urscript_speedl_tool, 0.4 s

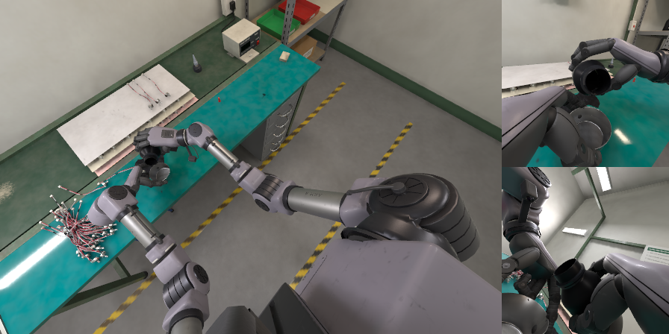R -387 603 301, -76 64 -11, -64 -77 -3, 58, tips 15 9 124, 24 81 125, 5 83 125, -14 83 122, -36 83 110. L -360 667 229, 53 78 33, 53 0 -85, 69, tips 14 -8 124, 25 -95 127, 5 -89 125, -12 -43 56, -28 -40 50. Base. Camera 740, 0 93 36, 100 0 0

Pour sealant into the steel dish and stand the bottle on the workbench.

speedl(in_tool([0.000, 0.000, 0.001, -0.05, -0.11, -0.14]), a=5) # right
rq_move(140) # right
set_thumb([0.000, 0.000, 0.000]) # right
set_index([0.000, 0.000, 0.000]) # right
set_middle([0.000, 0.000, 0.000]) # right
set_ring([0.000, 0.000, 0.000]) # right
set_little([0.000, 0.000, 0.000]) # right
speedl(in_tool([0.000, 0.000, 0.000, 0.00, 0.00, 0.00]), a=5) # left
rq_move(113) # left
set_thumb([0.003, 0.000, 0.000]) # left
set_index([0.000, 0.000, -0.002]) # left
set_middle([0.000, 0.000, 0.000]) # left
set_ring([0.000, 0.000, 0.000]) # left
set_little([0.000, 0.000, 0.000]) # left
set_base([0.000, 0.000, 0.000])
